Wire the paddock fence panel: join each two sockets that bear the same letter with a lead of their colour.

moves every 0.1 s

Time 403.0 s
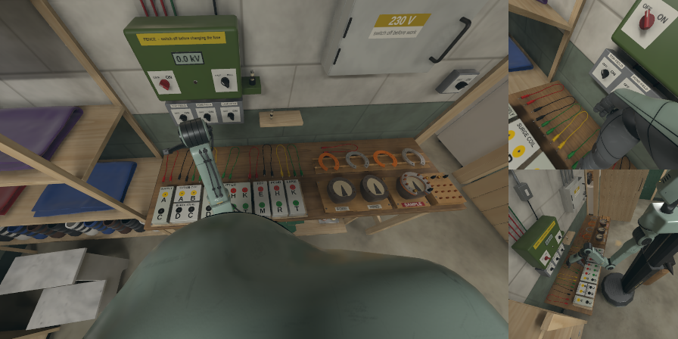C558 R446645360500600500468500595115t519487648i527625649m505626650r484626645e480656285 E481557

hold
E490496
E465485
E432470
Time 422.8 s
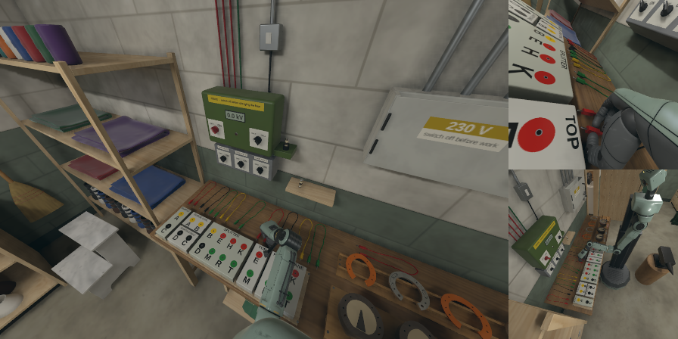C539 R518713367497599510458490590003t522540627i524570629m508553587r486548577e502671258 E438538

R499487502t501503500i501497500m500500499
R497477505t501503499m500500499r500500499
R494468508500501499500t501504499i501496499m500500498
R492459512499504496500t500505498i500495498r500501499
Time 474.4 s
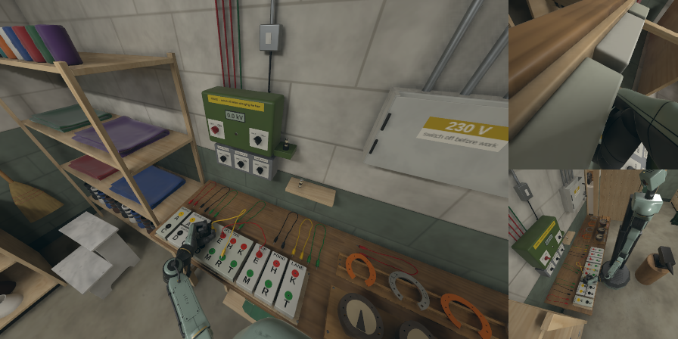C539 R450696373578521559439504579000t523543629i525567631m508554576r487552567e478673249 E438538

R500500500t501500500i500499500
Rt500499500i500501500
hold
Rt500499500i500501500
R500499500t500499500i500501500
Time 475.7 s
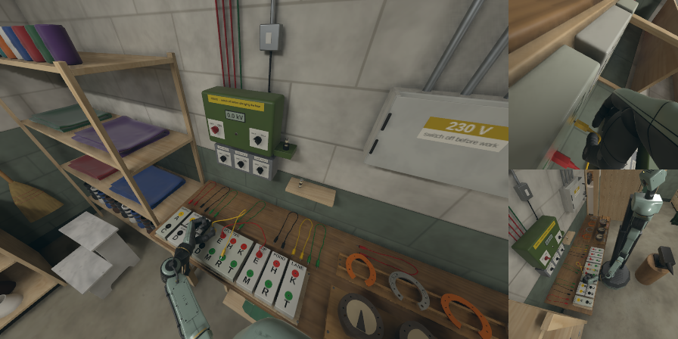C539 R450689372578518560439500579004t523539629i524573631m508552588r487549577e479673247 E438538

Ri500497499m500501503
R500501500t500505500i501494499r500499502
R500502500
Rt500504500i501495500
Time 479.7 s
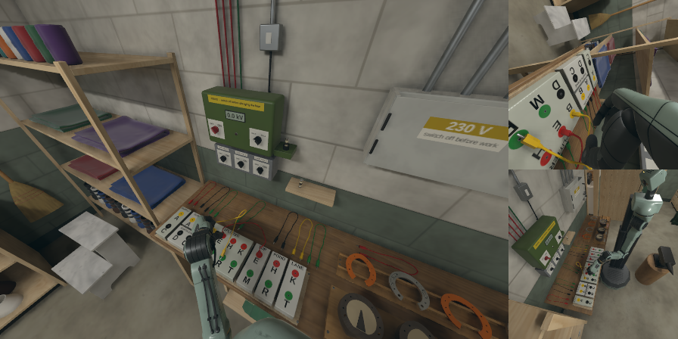C539 R460674356540576551417507556010t523536629i523577631m508552589r487549579e486674245 E438538

R520502491483492513500
R520505491483492513500
R520511490482492513500
R518517490484493512500
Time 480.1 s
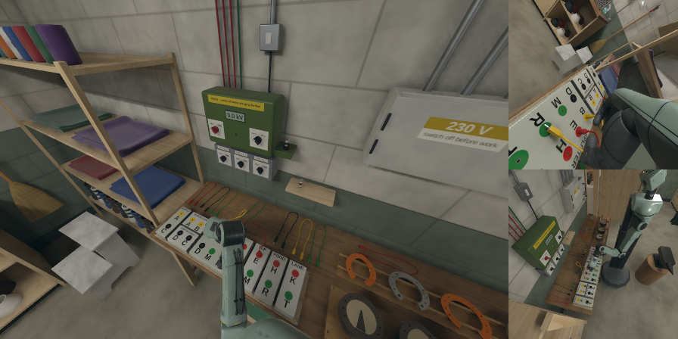C539 R467678350518592534409502542010t522536629i523577631m508552589r487549579e489673252 E438538

R511523491489496508500
R504525493494498504500
R500520495
R499513497
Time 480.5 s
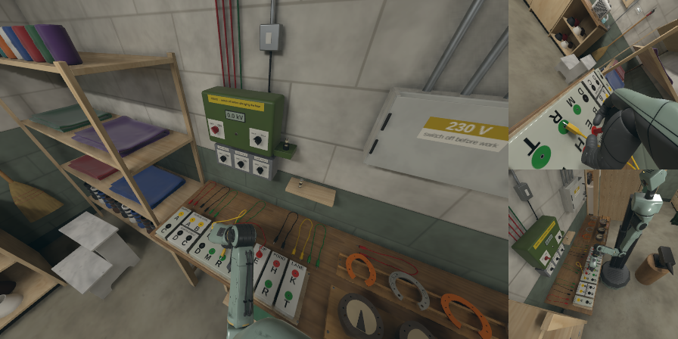C539 R469688347511596527408500539010t522536629i523577631m508552589r487549579e491674250 E438538

hold
R500502500
hold
hold
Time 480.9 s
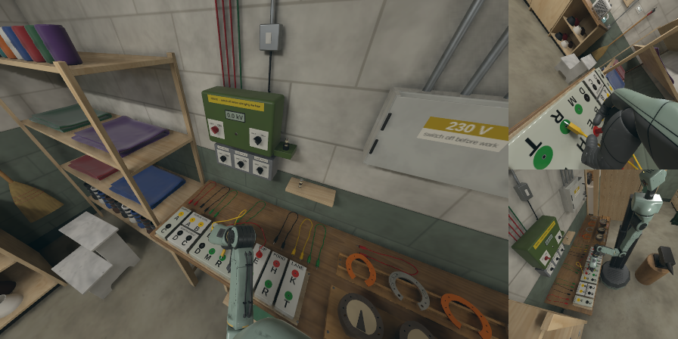C539 R469689347512596527408500540010t522536629i523577631m508552589r487549579e491674249 E438538

R499504497500501500500
R498510495501502499500
R497515493
R496516493501502499500
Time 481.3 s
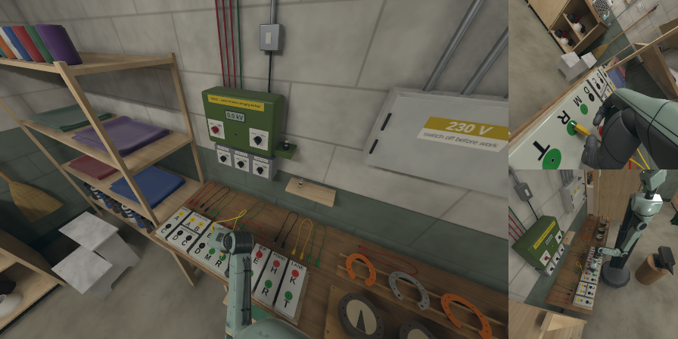C539 R468694345513595528409500542010t522536629i523577631m508552589r487549579e491674244 E438538

R497515495
R499511498501500500500
R500508500
R500505500
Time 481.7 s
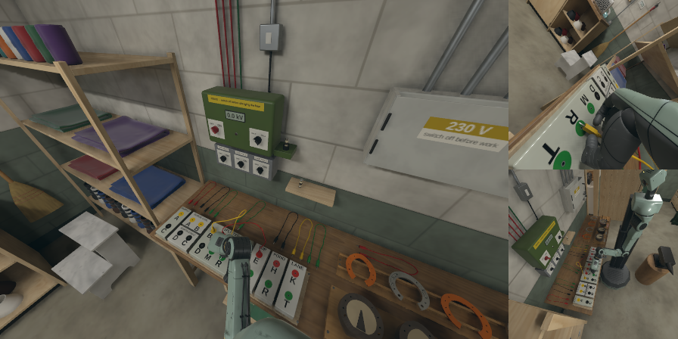C539 R467698344514595528409500542010t522536629i523577631m508552589r487549579e491675240 E438538

R500503500
hold
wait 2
Rt500503500i501496500
Rt500504500i501495500
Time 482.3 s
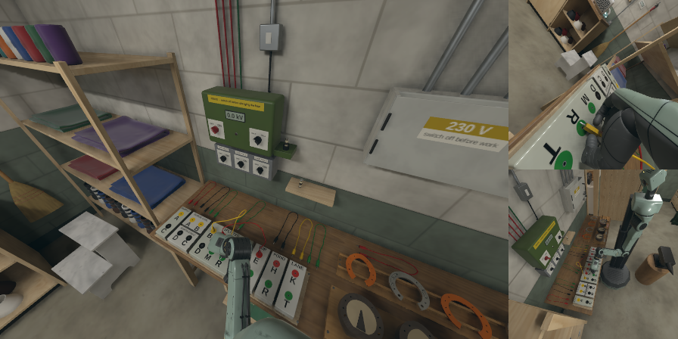C539 R468699344514595529409500542009t523536629i524577631m508552589r487549579e491675240 E438538

Ri501495500
Rt500502500i500495500
Rt500502500i500495500
Ri500495500
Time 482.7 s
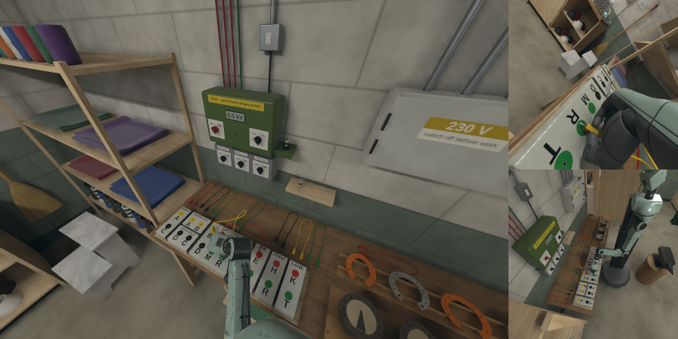C539 R468699344514595529409500542002t523540629i524570631m508552589r487549579e491675240 E438538

Rt500500499i500499500
Rt501509495i502491494m500500499r500500499
Rt502519489i504482488m500500496r500500496
Rt503526484i505476482
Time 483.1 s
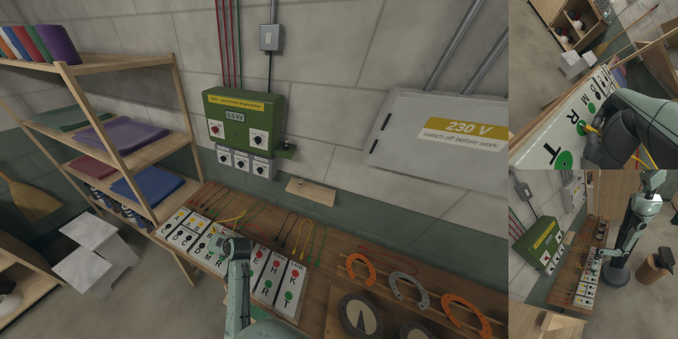C539 R468699344514595529409500542000t523541628i525568630m508552588r487549578e491675240 E438538

R500499500i505477484m500500496r500500496
R500498500t503527484i505476484m501500496r500500497
R500495500r500500497
R500490500i505475483m500500496r500501497
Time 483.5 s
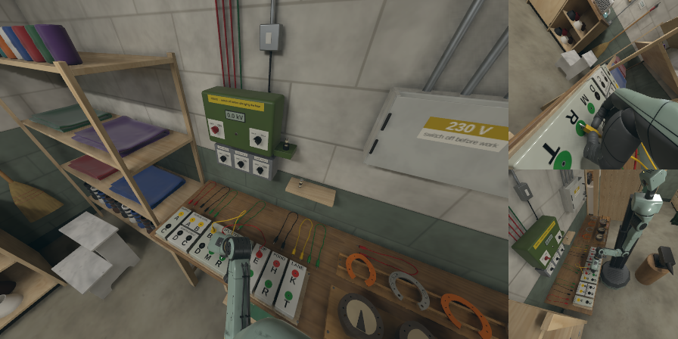C539 R468698344514595529409500542000t523542629i525567631m508553582r487549573e491675240 E438538

R500482501
R499474501i506475482m500500496r500501497
R496468503502501498500
R491465508506503495500t504526482m500501497r500501497
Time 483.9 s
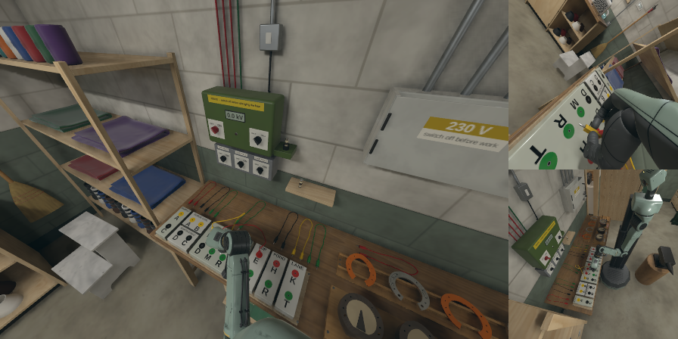C539 R467687345515594530410501543000t522542629i524567631m508553578r487550570e490674245 E438538

R484466514510505492500
R477470520514507489500
R473474524517509487500
R473479525518509486500
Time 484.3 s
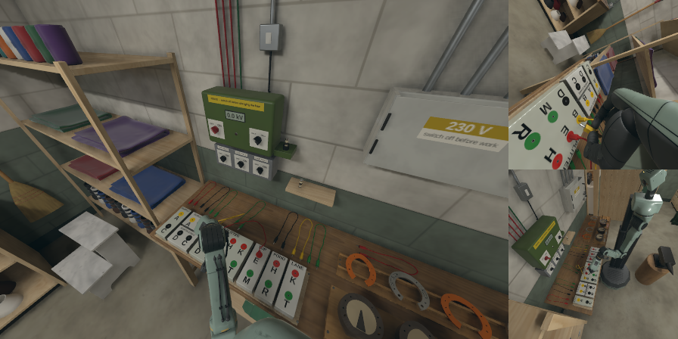C539 R458673354533583545415505553000t522542629i524567631m508554576r487551568e486673250 E438538

R473483524518508486500
R473490524517508486500
R474496525518508486500
R474501525518507487500
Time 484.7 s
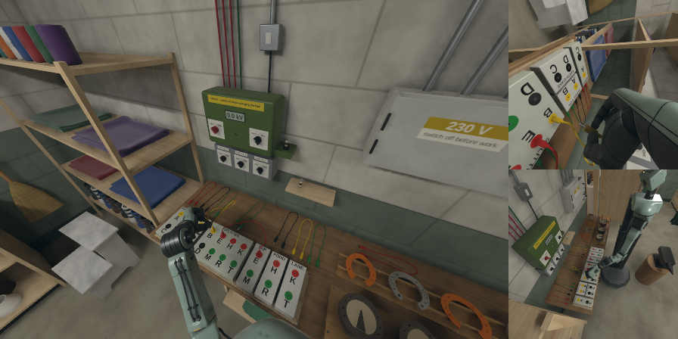C539 R448667365556560558425507566000t522542629i524567631m508554576r487551568e478672253 E438538

R475506524517507487500
R477510523516507487500
R478511522515506488500
R479512521514505489500
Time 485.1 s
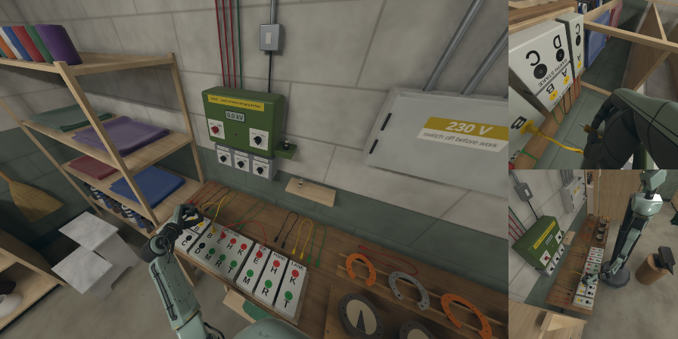C539 R438668376572533561434503575000t522542629i524567631m508554576r487551568e470670257 E438538

R482511519513505490500
R487508514509503492500
R491506509506502495500
hold
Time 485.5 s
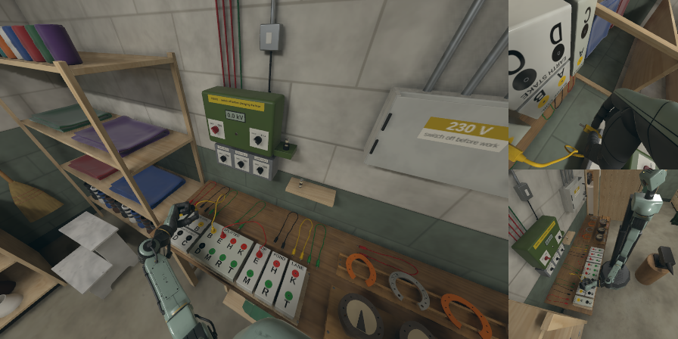C539 R432671382579515560439499580000t522542629i524567631m508554576r487551568e464667261 E438538

hold
hold
hold
hold
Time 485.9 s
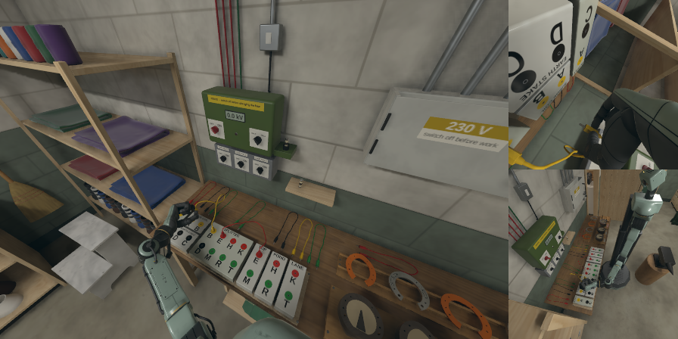C539 R432671382579514560439499579000t522542629i524567631m508554576r487551568e464667262 E438538

hold
hold
hold
R500501500
R500506500
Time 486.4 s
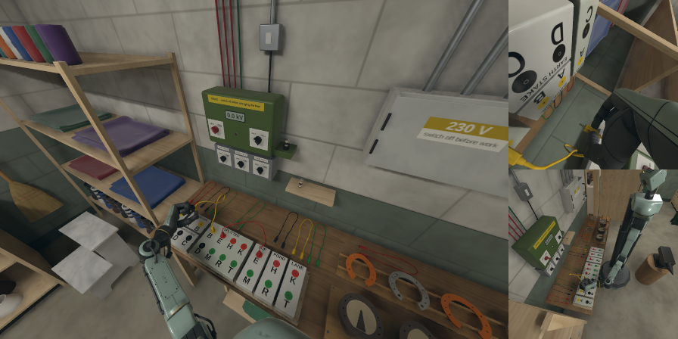C539 R432671383578514560439499579000t522542629i524567631m508554576r487551568e464667262 E438538

R500513500501500499500
R500525500502499499500
R500534500502499499500
R500535500502500499500
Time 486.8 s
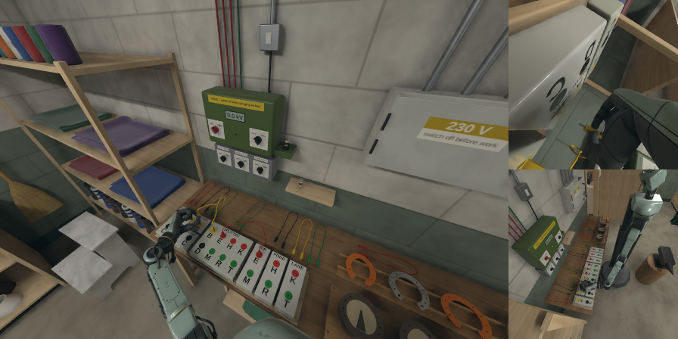C539 R432683383578512561439498579000t522542629i524567631m508554576r487551568e464667261 E438538

R499531500502500499500
R499522500
R500514499
R500508499
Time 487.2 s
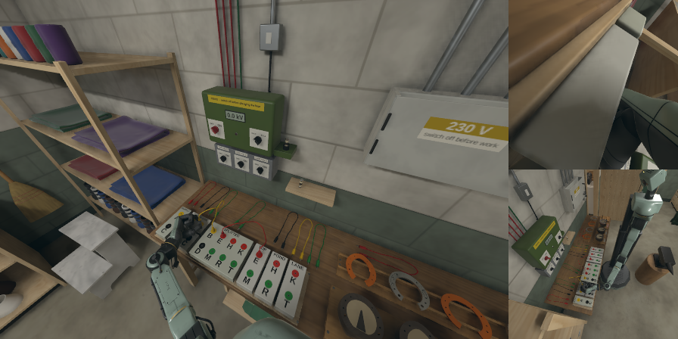C539 R432692382579510561439497579000t522542629i524567631m508554576r487551568e463667262 E438538

R500505500
hold
hold
hold
R500503500
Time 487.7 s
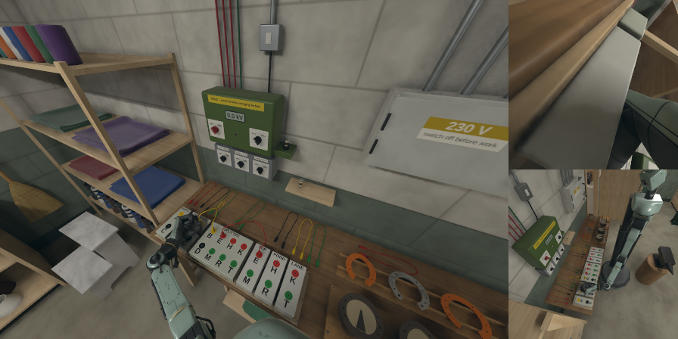C539 R431693383578510561439497579000t522542629i524567631m508554576r487551568e463667262 E438538

R500505500
R500506500
R500506500
R500504500
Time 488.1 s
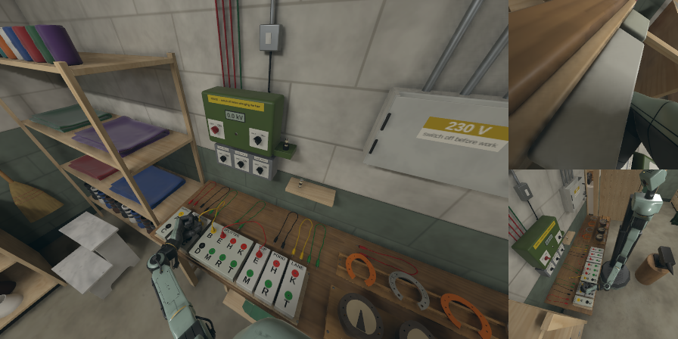C539 R431694383578510561439497579000t522542629i524567631m508554576r487551568e463666263 E438538

hold
hold
R500502500t504522487i505479486r500501499
R500501500t502509496i502491496r500501500
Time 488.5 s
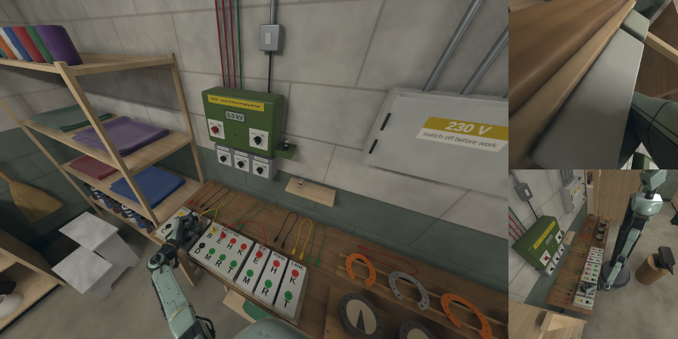C539 R431694383578510561439497579000t522542629i524567631m508554576r487551568e463667263 E438538

Rt500499500i500500501r500499500
Ri500501500r500499501
Rt500499500
R501500500t500499500i500501499
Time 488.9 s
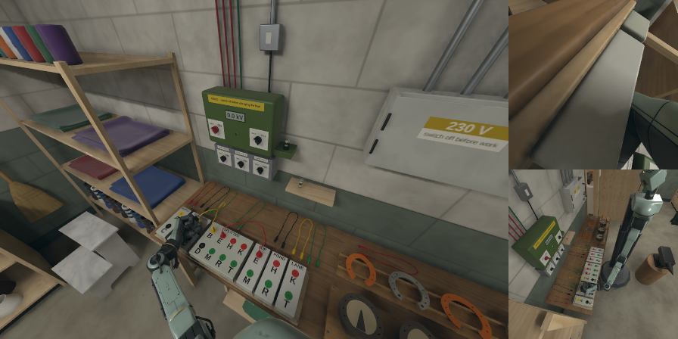C539 R431694383578510561439497579001t522541629i524568632m508554576r487551568e463667262 E438538

R501495500497500502500t500497500i499503500
R501489500493500504500t500495500i499504500
R500487499t500497500m500500501
R500488499t500501500m500499506r500499505
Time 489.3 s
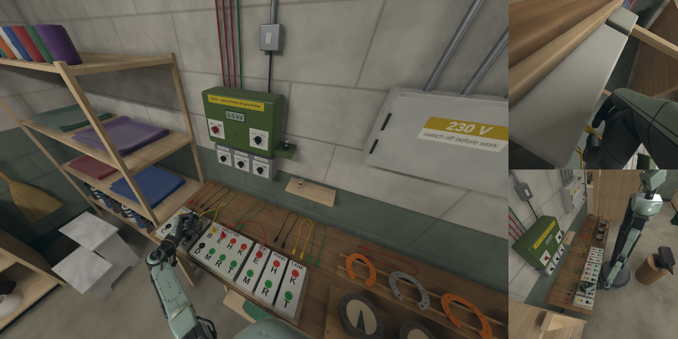C539 R432691382578517560439500579007t522537629i524572631m508554576r487551568e464667261 E438538

R499492500m500498509r500498507
R500497500i500500499m500499509r500498508
Rm500500503r500499506
Rm500500503r500500504
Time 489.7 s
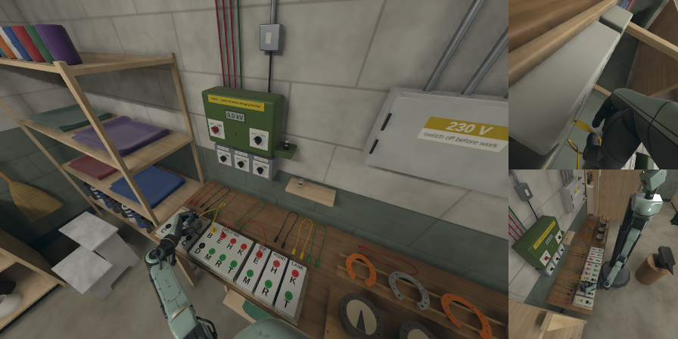C539 R432689382578517560439500579004t522539629i524573631m508552586r487548577e464667261 E438538

Rt500501500i500498500m500501504r500500503
R499501500t500505500i501495500
R499502500
Rt500504500i501495500
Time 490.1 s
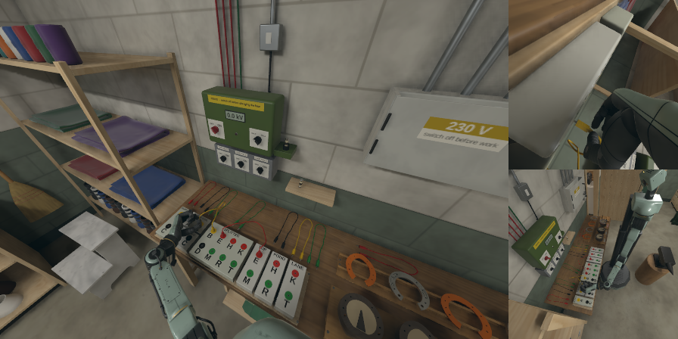C539 R431689382578517560439500579000t522543629i525569631m508553590r487548580e464667261 E438538

R500501500t500504500i500495500
R501504500i500495500
R501507500t500504500
R500510500t501504497i501495497m500500499r500500499
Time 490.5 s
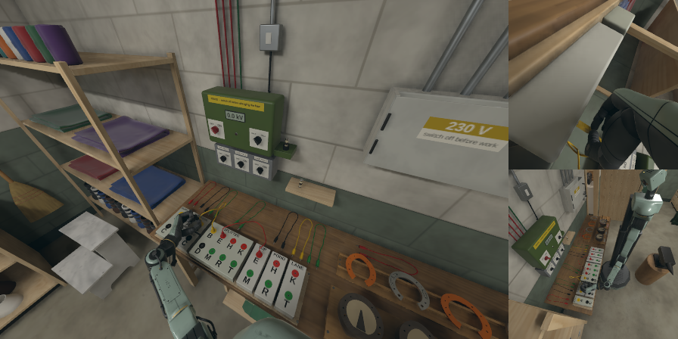C539 R431690383578516560439499579000t522546630i525565632m508553590r487548580e464667262 E438538

R500514500t503514491i504485490m500500496r500500497
R501518500t505523483i506476481r500500496
R502520499t505526481i506474479m500500496r500500496
Rt505527481i506473479m500500496r500500496
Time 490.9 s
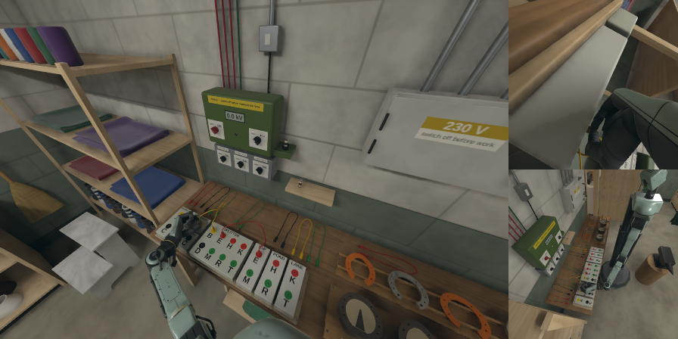C538 R431692383578516561439499579000t522546629i525566632m508553586r487548576e463667263 E438538

R501516501m500500496r500500497
Rt505527481m500500496r500500497
R502516501m500500496r500501497
hold
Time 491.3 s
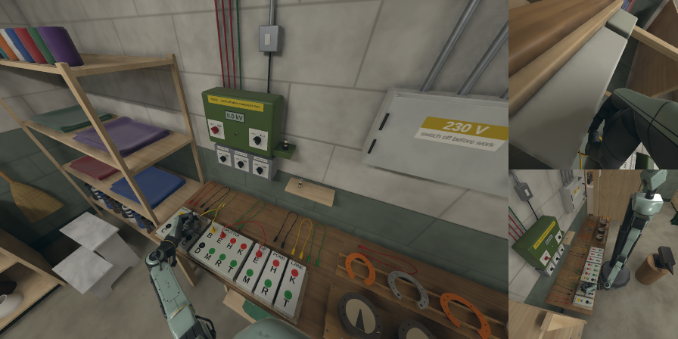C538 R430692383578516561439499579000t522546629i525566632m508553580r487549572e463667263 E438538

Rm500500497r500501497
Rt502515492i503485491m500500499r500500499
R502514501t500499500i500499500m500500502r500499501
R502512501i500501500m500500502r500499502
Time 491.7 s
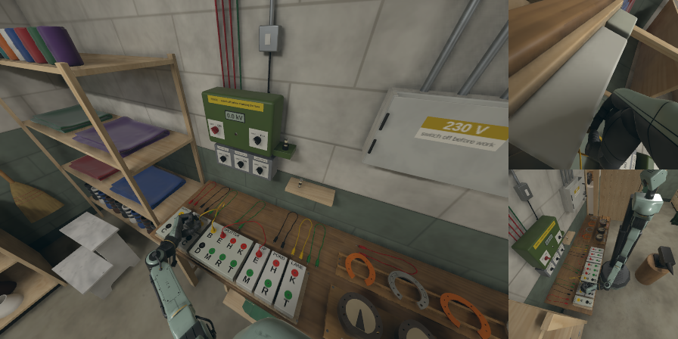C538 R430691383578516561439499579000t522546629i525566632m508553579r487549570e463667263 E438538

R502509501
R502505501t500498500i500502500
R502501500i500503501
R501498500t500495500i499507501m500500501r500500501
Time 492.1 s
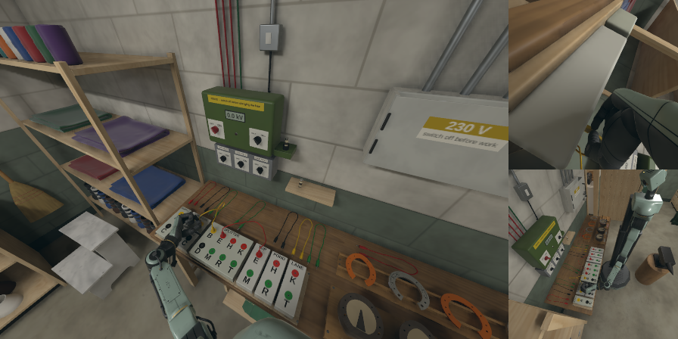C539 R431691382578517560439500579000t522544629i525567631m508553580r487548572e464667262 E438538

R501496501t500492500i498511500m500499505r500500504
R500495500t500490501i498511499m500500507r500500506
R498496498t501489501i499509499m500500507r500500506
R494495495t501493500
